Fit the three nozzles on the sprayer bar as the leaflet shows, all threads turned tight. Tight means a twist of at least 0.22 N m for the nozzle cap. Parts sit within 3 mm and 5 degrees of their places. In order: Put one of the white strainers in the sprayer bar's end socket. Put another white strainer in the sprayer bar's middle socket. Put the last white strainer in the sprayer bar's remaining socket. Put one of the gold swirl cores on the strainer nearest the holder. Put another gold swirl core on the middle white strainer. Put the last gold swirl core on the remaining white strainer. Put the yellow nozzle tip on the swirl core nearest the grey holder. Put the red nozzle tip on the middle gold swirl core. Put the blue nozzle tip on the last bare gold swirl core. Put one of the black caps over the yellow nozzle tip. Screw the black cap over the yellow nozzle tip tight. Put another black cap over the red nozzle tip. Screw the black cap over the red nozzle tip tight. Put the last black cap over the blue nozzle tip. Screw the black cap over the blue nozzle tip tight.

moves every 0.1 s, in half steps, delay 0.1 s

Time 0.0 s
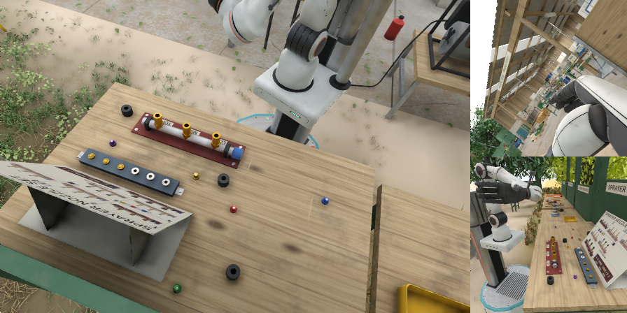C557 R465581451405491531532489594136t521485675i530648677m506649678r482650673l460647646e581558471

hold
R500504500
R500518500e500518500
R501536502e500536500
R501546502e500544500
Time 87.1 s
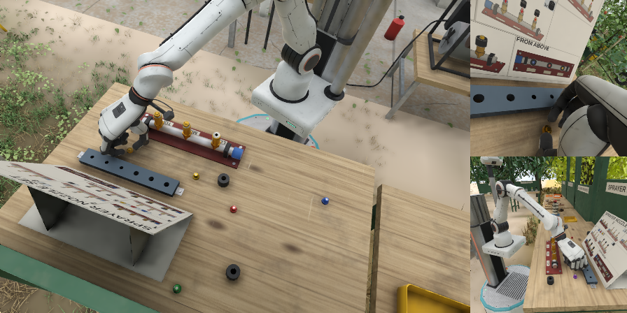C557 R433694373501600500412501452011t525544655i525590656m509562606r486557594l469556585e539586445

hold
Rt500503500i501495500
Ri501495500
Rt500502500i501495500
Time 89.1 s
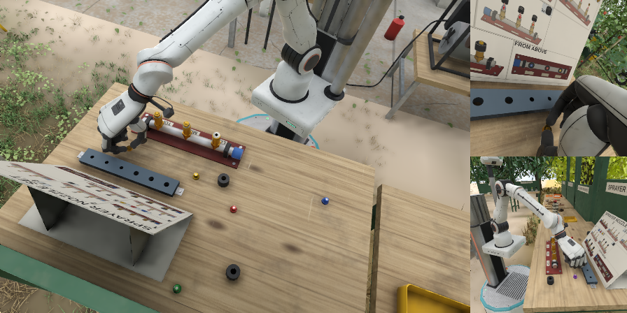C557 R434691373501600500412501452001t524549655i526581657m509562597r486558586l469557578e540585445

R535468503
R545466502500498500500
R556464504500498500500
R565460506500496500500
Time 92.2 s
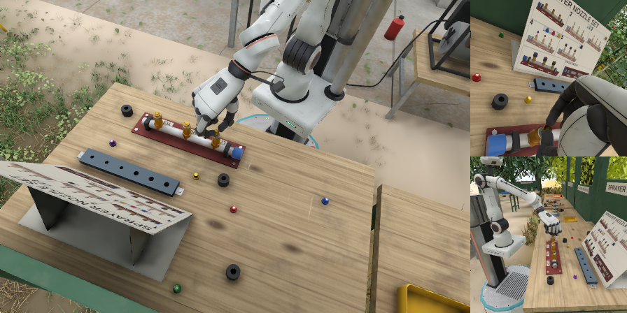C557 R501671377501600500417500444001t524549655i526581657m509562597r486558586l469557578e586573478

R501502502
R501502502
R501504502
R501504502
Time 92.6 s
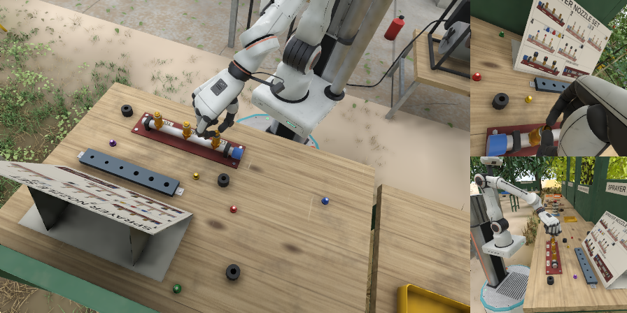C557 R501672377501600500417500444001t524549655i526581657m509562597r486558586l469557578e586573478

R501504502
R500504500
R498504501
hold
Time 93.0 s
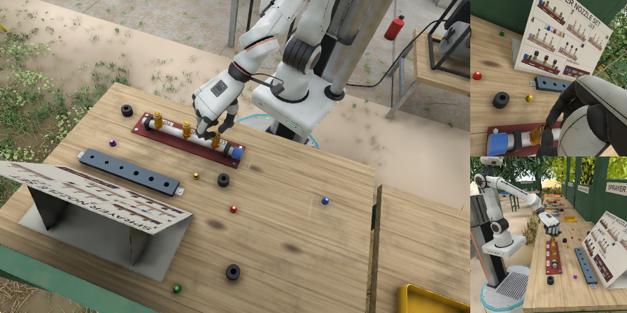C557 R501673377501600500417500444001t524549655i526581657m509562597r486558586l469557578e585573478

hold
hold
hold
Rt500502500i500498499
Rt500501500i500499500
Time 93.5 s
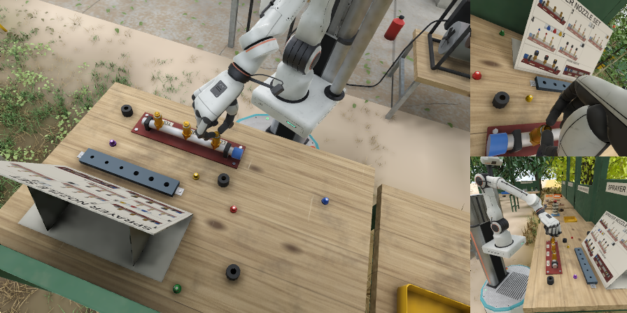C557 R501674377501600500417500444001t524549655i526581657m509562597r486558586l469557578e585573477

Rt500499500i500501500
Rt500498500i500502500
Rt500497500i500503500
Rt500494500i499508500m500500503r500500503l500500502
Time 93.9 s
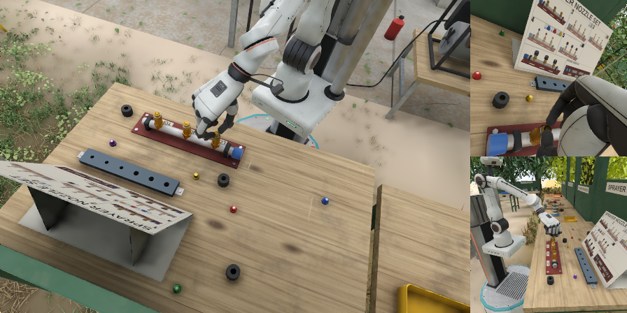C557 R501674377501600500417500444003t524548655i526582657m509562597r486558586l469557578e585573477

Rt500496500m500499505
Rm500499505r500501504l500500502
Rm500500503r500500503l501500502
Ri500500499m500501503r500500503l501500502
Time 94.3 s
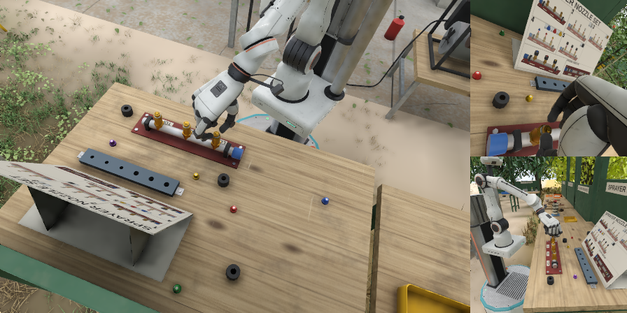C557 R501674377501600500417500444011t524543655i525590657m509561602r486558589l469557580e585573477

Rr500500502l501500502
Rr500499502l500500502
Rl500499502
hold
Rl501499501
R501496502t500499499i499501500
R501488502497498499500
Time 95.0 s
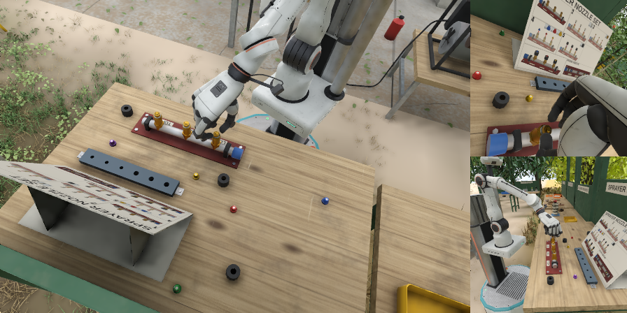C557 R501674377501600500417500444012t524543655i525590656m509562605r486557594l469555584e585573477

R498476501494498496500t500499500i500501500
R492466496491496492500
R482466485486494490500
R468478466484492489500
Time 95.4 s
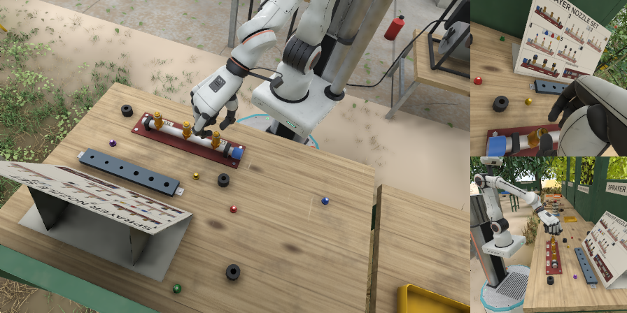C557 R501669377504600496419501442013t524542655i525591656m509562605r486557594l470555585e587573478

R456498451483492487500
R449520443480492485500
R450538445480492485500
R456556449480492485500
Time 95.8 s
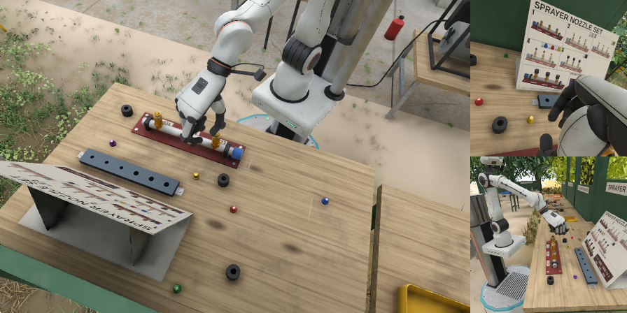C557 R493668366514598485423501437014t524542655i525591656m509562605r486557594l470555585e578573469

R465564459481492487500
R477564476484494489500
R490554489486496490500
R499542496490500495500
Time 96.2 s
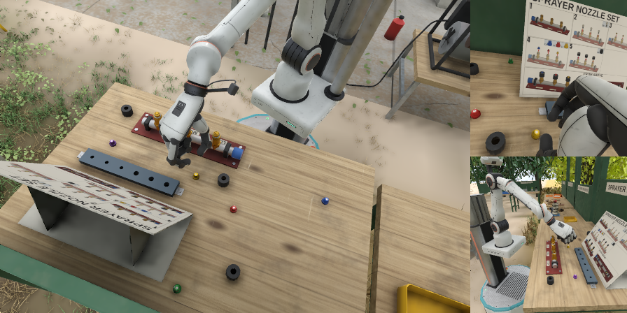C557 R486681356526593475427502431014t524542655i525591656m509562605r486557594l470555585e563575457

R504526499
R504512501498500501500
hold
hold
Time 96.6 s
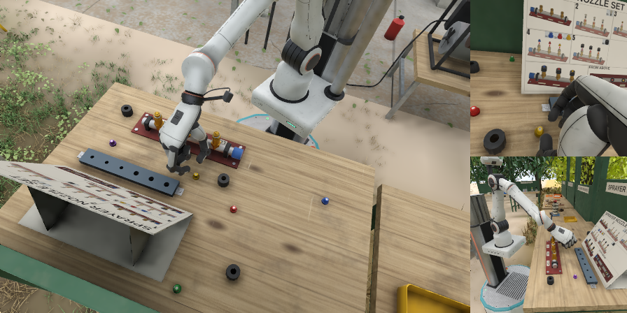C557 R486687355529591471428501431014t524542655i525591656m509562605r486557594l470555585e559576455

hold
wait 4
R503506495
R504514486
R504522482
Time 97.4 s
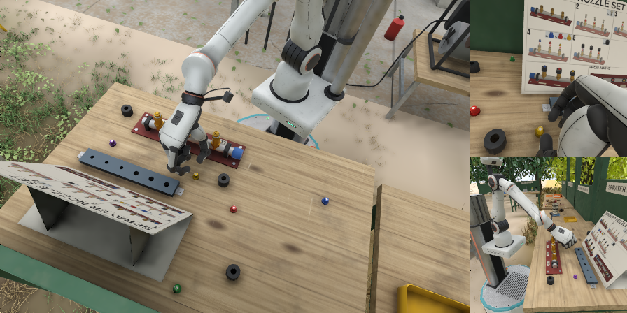C557 R486687355529591471428501431014t524542655i525591656m509562605r486557594l470555585e559576454

R503522484
R505520490
R504516494
R504512499
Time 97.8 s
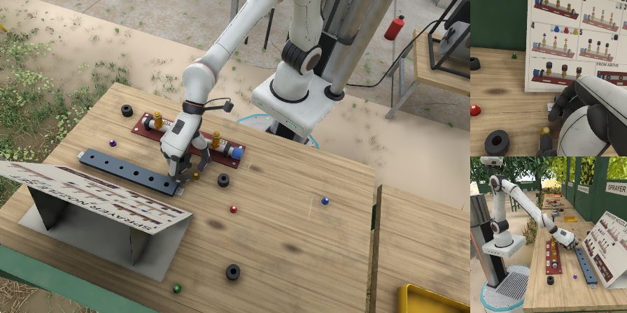C557 R487692351529591471428501431014t524542655i525591656m509562605r486557594l470555585e556578451

R504508499
hold
hold
R501498502
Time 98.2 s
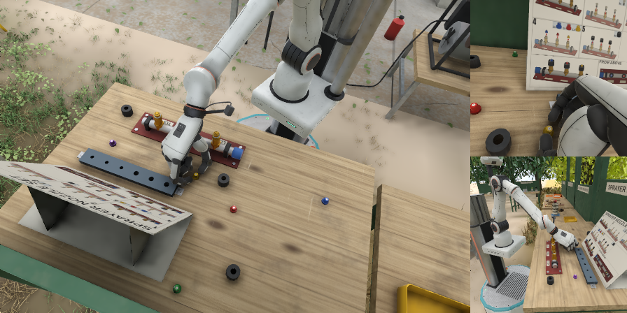C557 R487695351529591471428501431014t524542655i525591656m509562605r486557594l470555585e555578450

Rt500506500i500495500
hold
Ri500495500
Rt500502500i500495500
Ri500495500
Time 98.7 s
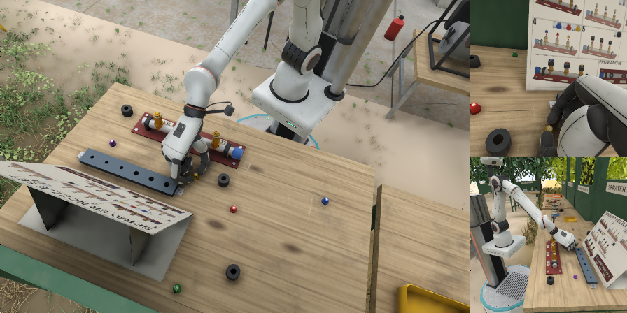C557 R487695351529591471428501431005t524548655i525586657m509562605r486557594l470555585e555578450

Rt500502500i501495500
Rt500503500i501495500
Rt500504500i501495500
Rt500500499i500499499
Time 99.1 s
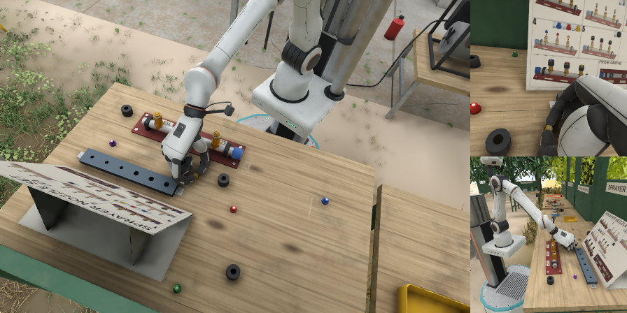C557 R487695351529591471428501431000t524550655i526581657m509562605r486557594l470555585e555578450

Rt501502498i500498498m500500497r500501497l500501497
Rm500500495r500500496l501500496
Rt500504499i500497499r500500496l501501496
Rt500503499m500500495r500500496l501501496
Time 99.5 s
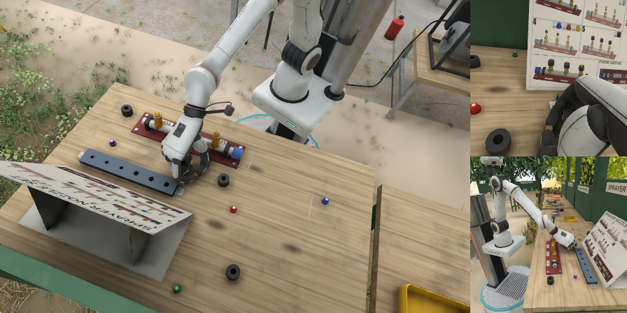C557 R487695351529591471428501431000t525550654i526580656m509562601r486557590l470556581e555578450

Rm500500496r500500496
Rm500500496r500501496l500501497
R501494502
R501486502500502500500
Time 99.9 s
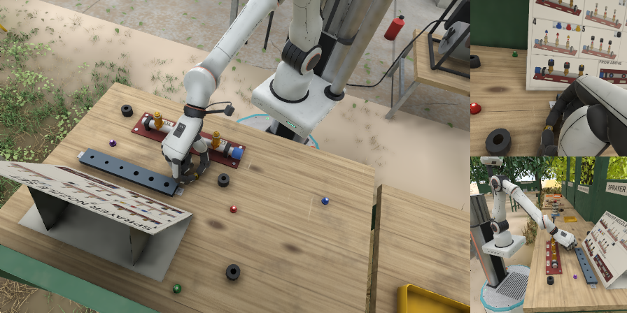C557 R487695351529591471428501431000t524550654i526580657m509562596r486558585l470557577e555578450

R497478505500506500500m500500499r499502498l500500499
R492472513500514500500
R487466525500522500500
R482462533500528500500
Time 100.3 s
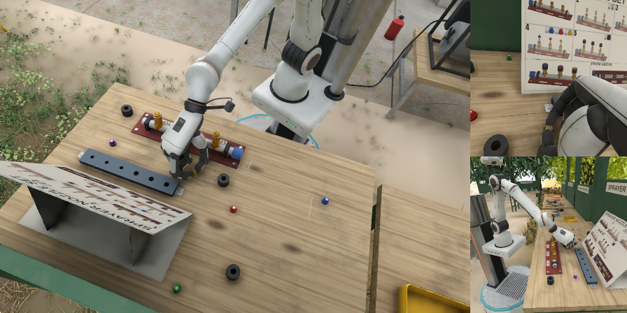C557 R486690352527591469423501436000t524550654i526580657m510562595r485559583l469558576e558577452

R474458542500530500500
R468452551500534500500
R464448556500536500500
R461446559502536499500
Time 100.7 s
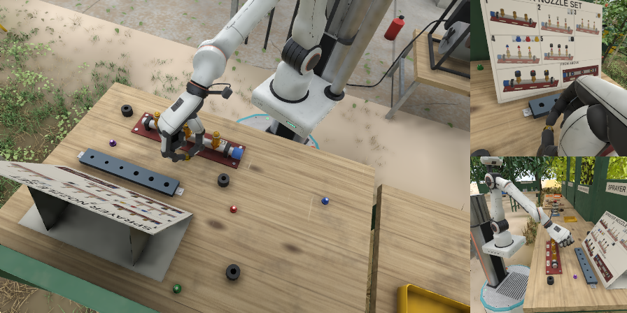C557 R479680361519591463410501457000t524550654i526580657m510562595r485559583l469557576e566574459

R456448563503538501500
R454450566503538501500
R453450568502540499500
R453456568502540499500
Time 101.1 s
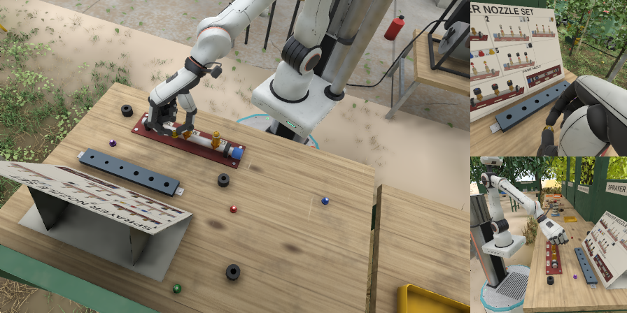C557 R469669374508591459401501484000t524550654i526580657m510562595r485559583l469557576e574573466

R453462568503540501500
R457470561503536501500
R461484555503534501500
R467500547503532501500
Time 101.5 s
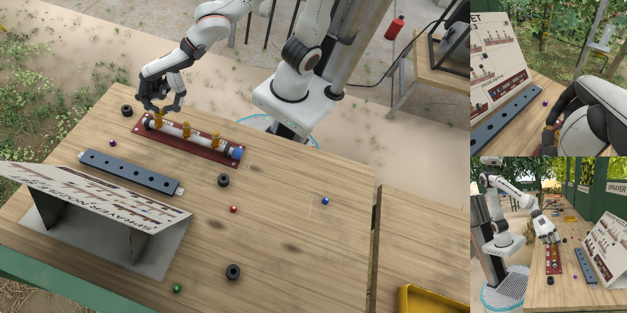C557 R459662388496591458401501512000t524550654i526580657m510562595r485559583l469557576e578573469

R478516535503528501500
R489526518502524499500
R496530508502518499500
R499522503
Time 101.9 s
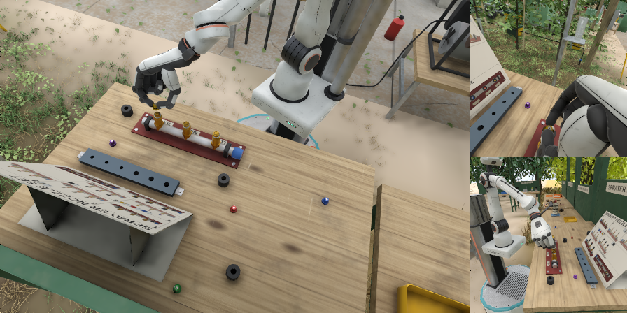C557 R454666394488591460405501531000t524550654i526580657m510562595r485559583l469557576e576573468

R501514502
hold
hold
hold
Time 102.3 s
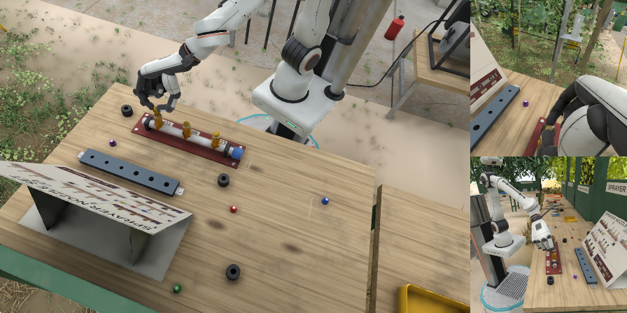C557 R454669394487591461406501533000t524550654i526580657m510562595r485559583l469557576e575573467

R502500499
R502504499
R503506501
R501506502
R501504502
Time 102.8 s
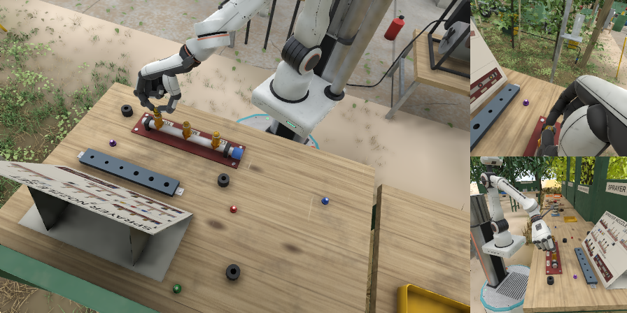C557 R454669394487591461406501533000t524550654i526580657m510562595r485559583l469557576e575573467

R500504500
R500502500
R501502502
R501502502
